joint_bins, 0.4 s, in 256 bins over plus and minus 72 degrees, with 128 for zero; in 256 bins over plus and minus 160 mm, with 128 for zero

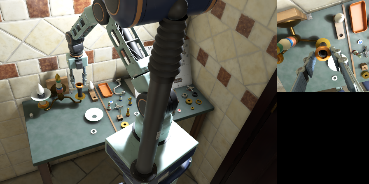R joints 1 48 2 89 -2 43 17, 586 3 168, 0 0 -100, -26 -97 0, 43. Torso joints 423. Base. Camera -355 473 1049, 53 -52 -67, -64 -76 9

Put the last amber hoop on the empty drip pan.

128 137 128 126 128 121 128 72 128 128 128 128
